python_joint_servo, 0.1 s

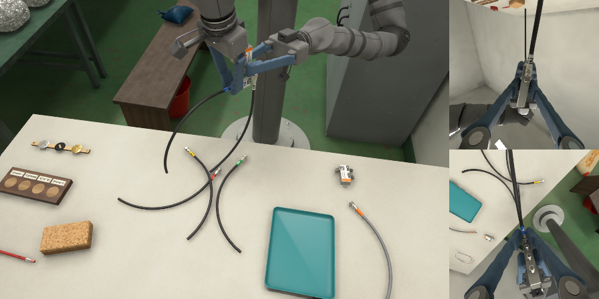R joints 88 5 -59 42 132 -145 -46, 662 -77 266, -13 10 -99, -65 -76 1, 10. L joints 35 24 -48 111 2 -27 45, 625 -51 292, 75 -65 14, 64 76 11, 16. Camera 1228 13 753, -61 -13 -78, -16 99 -4
right.servo_j([1.538, 0.090, -1.032, 0.725, 2.308, -2.529, -0.811])
right.gripper.move(0.010)
left.servo_j([0.613, 0.411, -0.840, 1.939, 0.035, -0.466, 0.785])
left.gripper.move(0.016)

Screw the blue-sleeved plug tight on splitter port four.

right.servo_j([1.539, 0.089, -1.033, 0.724, 2.311, -2.532, -0.812])
right.gripper.move(0.000)
left.servo_j([0.616, 0.411, -0.844, 1.943, 0.031, -0.482, 0.779])
left.gripper.move(0.000)
